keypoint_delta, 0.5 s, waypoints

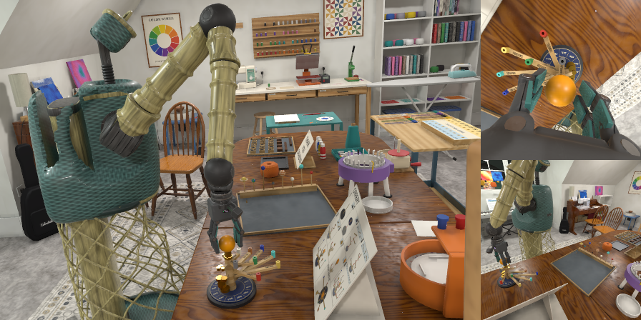R -89 615 1049, 1 100 0, -94 1 -35, 62. Base. Camera 1560, -2 32 95, 100 8 0

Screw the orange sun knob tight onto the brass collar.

R500500500437501550560500447 B500500500
